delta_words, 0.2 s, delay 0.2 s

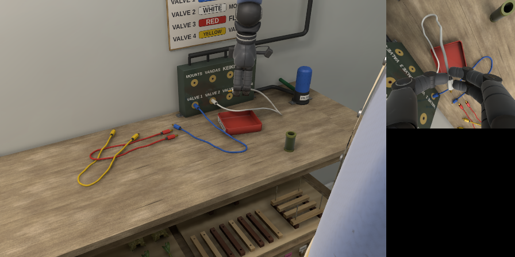R 146 508 1075, -3 100 9, -12 9 -99, 2, tips 0 -15 158, 15 5 160, -15 15 161. Camera 650, -1 52 86, 100 3 0

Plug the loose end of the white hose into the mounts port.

R left 69 up 4 away 11 tipaway 1 cw 37 tipleft 5 close 2t500512493i500491494m500488494
